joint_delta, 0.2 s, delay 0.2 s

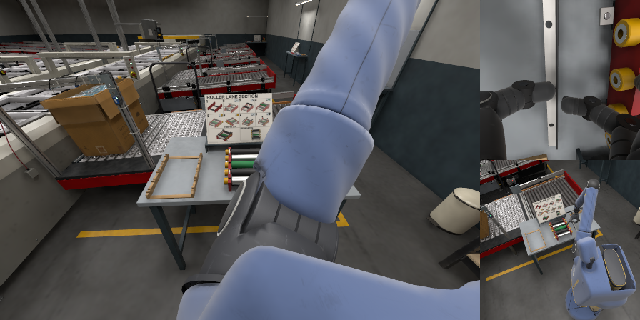R joints 23 136 -99 110 -10 26 70, 43 -894 61, 14 5 -99, 97 17 15, 53, tips 0 -17 159, 15 104 169, -15 12 154. Torso joints 673. Base. Head -74 37. Camera 75 -92 653, 22 -77 -60, -96 -28 0

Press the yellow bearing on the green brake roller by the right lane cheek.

R464489525511475467485472t500508490i500436509m500500499 T499 B500500500 E500500
